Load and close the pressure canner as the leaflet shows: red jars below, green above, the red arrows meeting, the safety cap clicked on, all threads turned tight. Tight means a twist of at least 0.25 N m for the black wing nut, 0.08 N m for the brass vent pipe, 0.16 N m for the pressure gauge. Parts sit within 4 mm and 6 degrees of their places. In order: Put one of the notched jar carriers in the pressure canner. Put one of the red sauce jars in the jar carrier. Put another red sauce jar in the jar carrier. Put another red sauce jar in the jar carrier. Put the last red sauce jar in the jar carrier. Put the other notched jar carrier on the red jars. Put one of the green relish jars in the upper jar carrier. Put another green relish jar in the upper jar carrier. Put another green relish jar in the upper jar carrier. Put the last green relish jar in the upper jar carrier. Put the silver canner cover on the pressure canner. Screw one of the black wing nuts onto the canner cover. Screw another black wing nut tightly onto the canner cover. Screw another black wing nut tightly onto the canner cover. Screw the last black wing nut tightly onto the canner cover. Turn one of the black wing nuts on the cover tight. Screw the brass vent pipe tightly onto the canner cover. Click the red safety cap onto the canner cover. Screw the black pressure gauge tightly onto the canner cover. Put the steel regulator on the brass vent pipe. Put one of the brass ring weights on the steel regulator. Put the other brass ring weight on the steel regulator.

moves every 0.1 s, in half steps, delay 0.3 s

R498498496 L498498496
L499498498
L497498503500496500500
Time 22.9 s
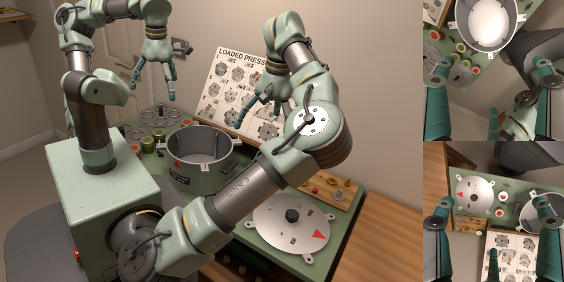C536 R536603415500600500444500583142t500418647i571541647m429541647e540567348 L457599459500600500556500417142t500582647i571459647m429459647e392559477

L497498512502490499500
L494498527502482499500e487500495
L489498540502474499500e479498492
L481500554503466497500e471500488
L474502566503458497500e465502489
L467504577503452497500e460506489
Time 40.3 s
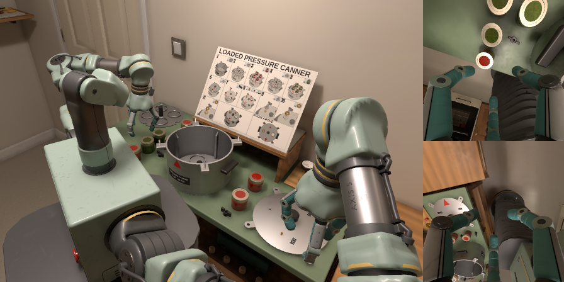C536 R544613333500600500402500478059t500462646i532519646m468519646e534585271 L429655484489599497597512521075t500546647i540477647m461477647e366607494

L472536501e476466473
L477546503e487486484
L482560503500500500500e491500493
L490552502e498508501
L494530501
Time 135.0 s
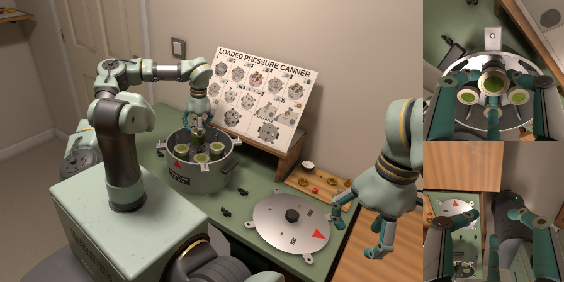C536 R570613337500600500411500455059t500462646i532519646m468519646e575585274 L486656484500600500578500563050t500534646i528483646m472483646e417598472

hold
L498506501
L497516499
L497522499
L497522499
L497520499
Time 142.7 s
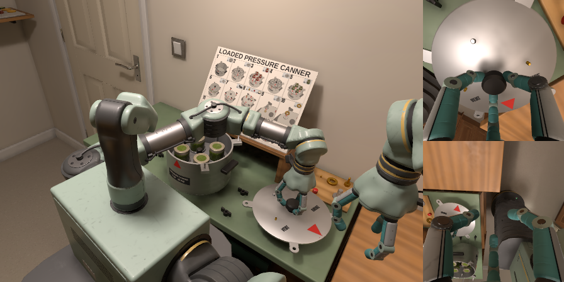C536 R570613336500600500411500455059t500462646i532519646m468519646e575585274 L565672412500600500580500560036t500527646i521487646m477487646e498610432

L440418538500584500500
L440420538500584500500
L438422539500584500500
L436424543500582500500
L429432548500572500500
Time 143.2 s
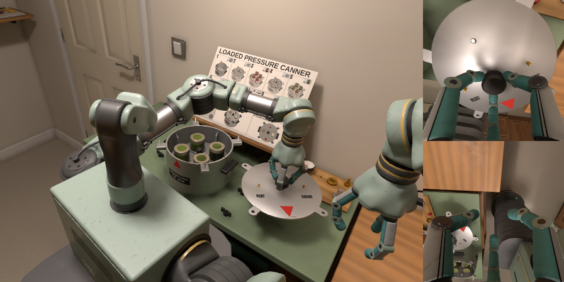C536 R570613336500600500411500455059t500462646i532519646m468519646e575585274 L554655420500600500600500504036t500527646i522487646m477487646e488596440

L421440553500560500500
L409456562500538500500
L397468570m535523474
L390482575
L387488576
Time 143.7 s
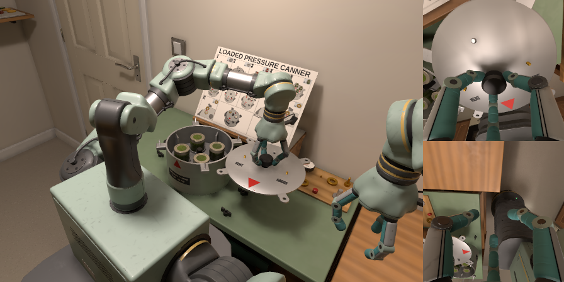C536 R570613336500600500411500455059t500462646i532519646m468519646e575585274 L540642430501600500588500452036t500527646i522487646m478486646e473585448

L388490578
L388492578
L387492576501500502500
L390492575
L404492565
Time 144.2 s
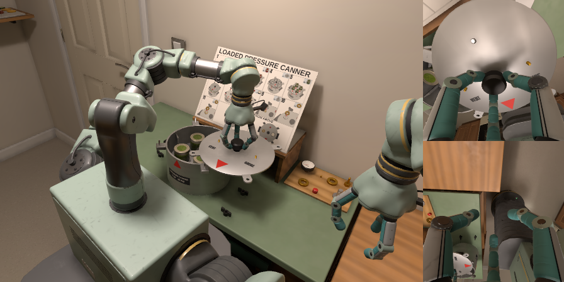C536 R570613336500600500411500455059t500462646i532519646m468519646e575585274 L518640446501600500585499448036t500527646i522487646m477487646e451583460

L423492550
L453490528
hold
L494490501
hold
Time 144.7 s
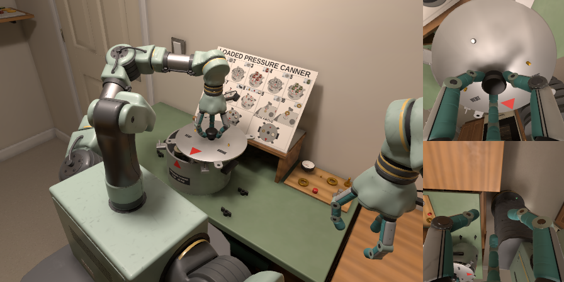C536 R570613337500600500411500455059t500462646i532519646m468519646e575585273 L498640460500600500585500448036t500527646i522487646m477487646e429584466

hold
hold
L486494508
L473496518
L463498525
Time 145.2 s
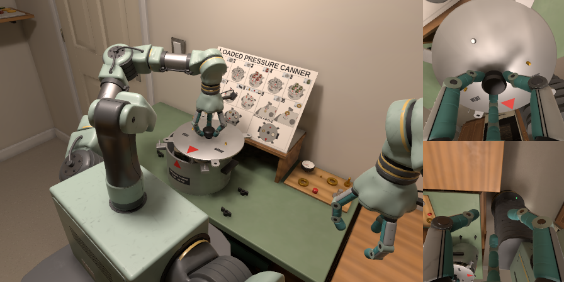C536 R570613336500600500411500455059t500462646i532519646m468519646e575585274 L497640461500600500585500448036t500527646i522487646m477487646e426585466

L459500526
L464502522
L473506518
L484510509i466522475
L493512503
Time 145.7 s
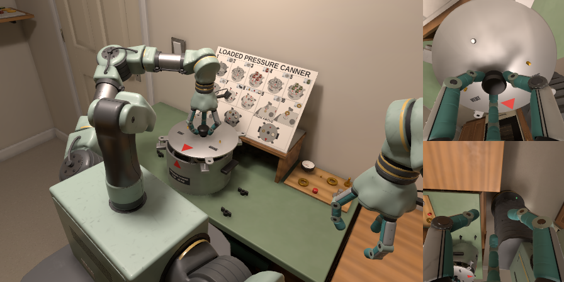C536 R570613337500600500411500455059t500462646i532519646m468519646e575585274 L491641466500600500585500448036t500527646i522487646m477487646e421586467

L497514499
L497514499
L497518497
L497518497
L498512496
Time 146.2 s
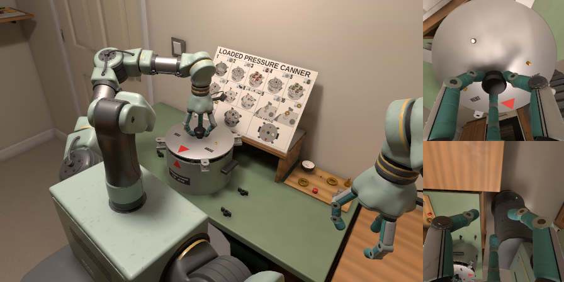C536 R570613337500600500411500455059t500462646i532519646m468519646e575585274 L489645468500600500585500448036t500527646i522487646m477487646e418588468

hold
hold
Lm535524474
hold
hold
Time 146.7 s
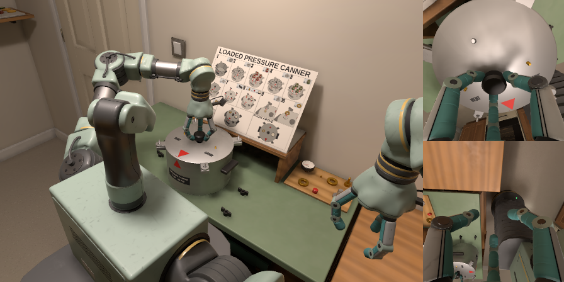C536 R570613337500600500411500455059t500462646i532519646m468519646e575585274 L489649468500600500585500448036t500527646i522487646m477487646e418591469

L497498499500502500500t500484494i481513490m520513490
Lt500499500i499500500m501500500
L497496499t500501500i501499500m499499500
L497494499t500502500i502499500m498499500
L497478499t500503499i502499499m498499499
L497460499t500505500i506497500m495497500
L497442497499498498500t500505500
L501434491499496498500t500502500
